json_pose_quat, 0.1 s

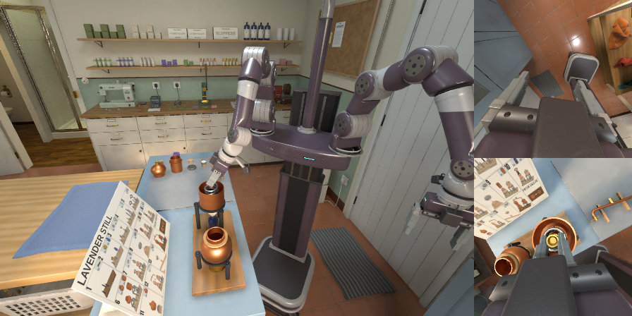R 418 -231 1105, 17 -45 -88, -94 -34 -1, 22. L 332 458 1115, 0 0 -100, 0 -100 0, 94. Base. Camera 966 200 1585, -76 -44 -48, -50 86 1
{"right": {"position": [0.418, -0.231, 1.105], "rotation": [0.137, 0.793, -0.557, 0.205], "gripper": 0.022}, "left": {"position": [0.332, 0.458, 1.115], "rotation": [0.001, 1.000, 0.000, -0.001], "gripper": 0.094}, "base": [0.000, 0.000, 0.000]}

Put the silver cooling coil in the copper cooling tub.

{"right": {"position": [0.417, -0.231, 1.101], "rotation": [0.138, 0.793, -0.557, 0.204], "gripper": 0.000}, "left": {"rotation": [0.000, 1.000, 0.000, -0.001]}}
